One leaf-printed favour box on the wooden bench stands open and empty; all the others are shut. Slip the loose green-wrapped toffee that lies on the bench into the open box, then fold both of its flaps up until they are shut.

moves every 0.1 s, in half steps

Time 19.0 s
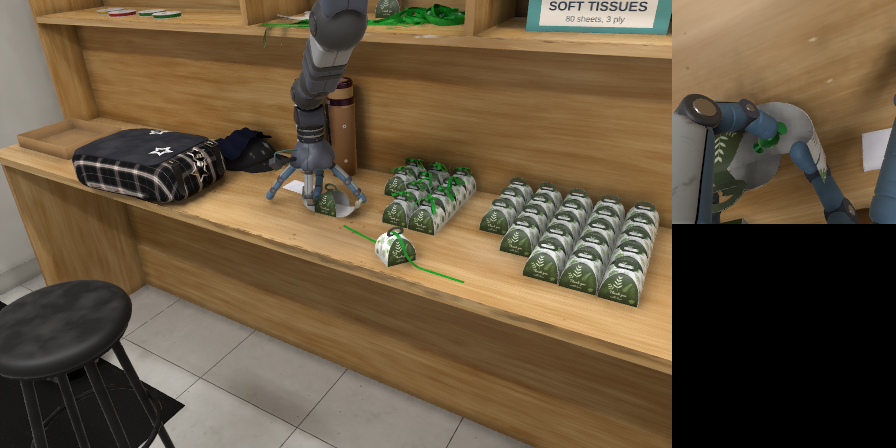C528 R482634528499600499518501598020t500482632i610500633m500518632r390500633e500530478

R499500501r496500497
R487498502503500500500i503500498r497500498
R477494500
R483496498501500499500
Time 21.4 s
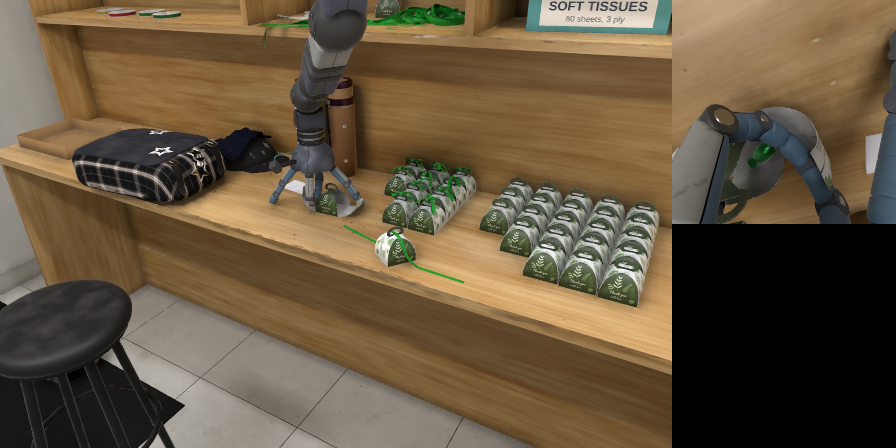C528 R482635528500600501518499598000t500494633i602500639m500506633r396501638e500530478

Ri499500500r503499502
R500498500
R500484500t500500499i503500498m500499498r499499499
R500466500i509500494m500500499r495500497
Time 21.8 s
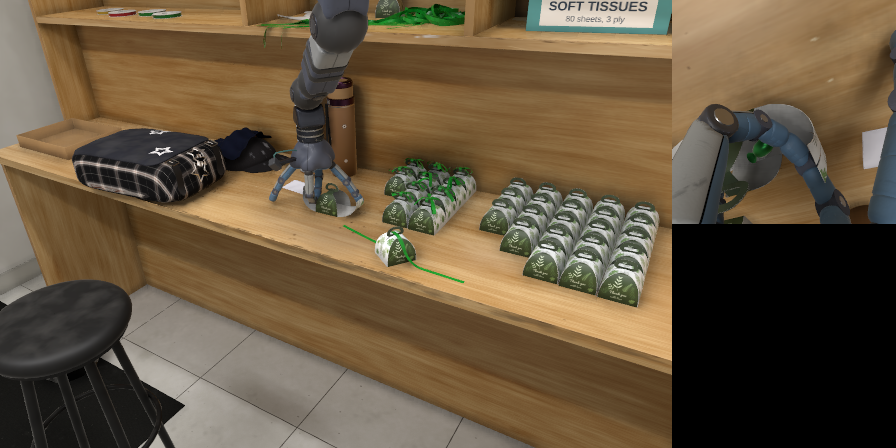C528 R482632528500600501518499598000t500494633i603500638m500506633r397500638e500531476

R503448500t500496500i511500492m500504500r488500491
R504436498t500492500i510500492m500508500r490500492
R513434493497510500500t500490500m500510500
R521438487497522500500t500489500m500511500r496500496
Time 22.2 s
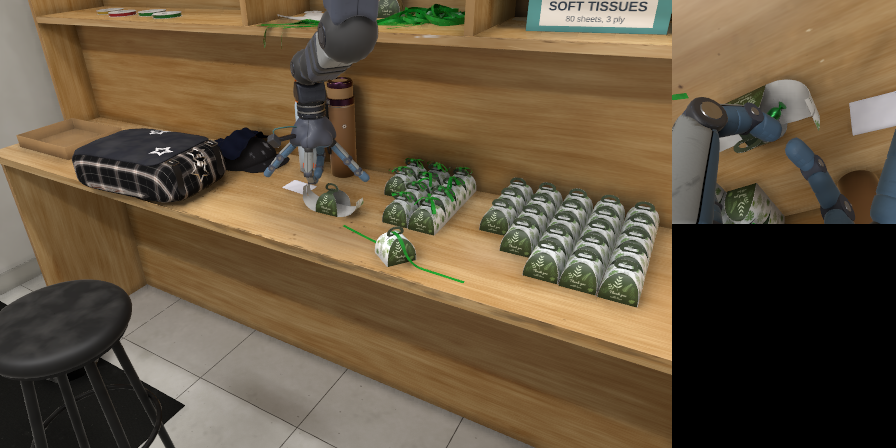C528 R484619527500600500524500597014t500484633i614500630m500515633r388500632e503533468

R532456481500536500500t500489500m500512500
R536476477500544500500t500489501m500512500
R531488480500540500500t500489501m500512500r497500498
R521492487499528499500t500489504m500512504
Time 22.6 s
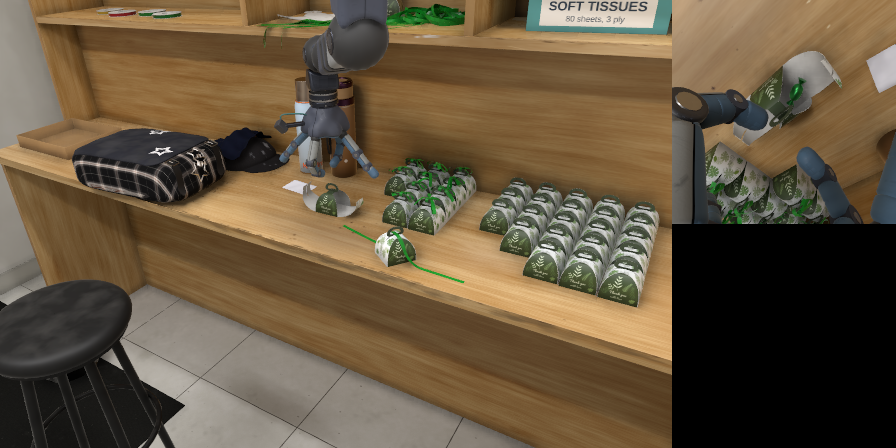C528 R491613522500600500550500586043t500470634i615500629m500529633r387500631e507534460

R510496493499514499500t500489507m500512508
R504500498500504500500t500491509m500511511
Rt500491509m500511510
R500500500t500491506m500511506
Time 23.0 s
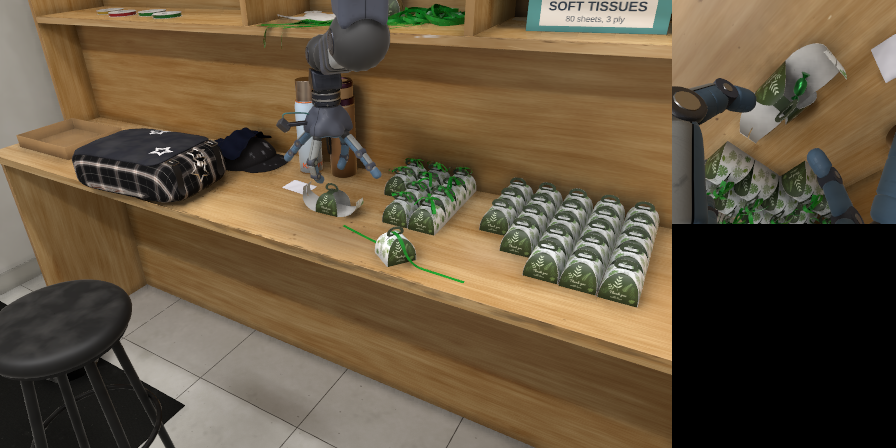C528 R492613522500600500554500584071t500457645i615500629m500544645r386500629e507534459

Rt500490503m500511503
Rt500490501m500511501
Rt500489500m500511500
R499500501t500487500m500511500
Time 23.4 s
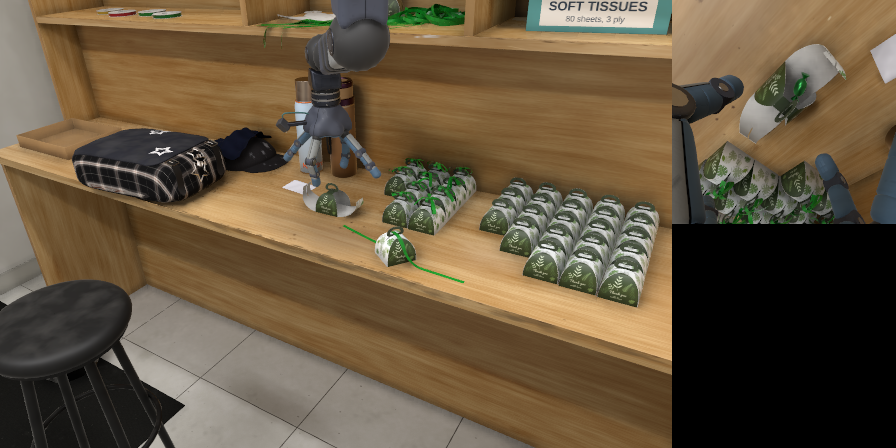C528 R492613522500600500553500585097t500444647i615500629m500557647r386500629e507534459

Rt500487500m500511500
Rt500488500m500512500
Rt500489500m500512500
Rt500489500m500511500
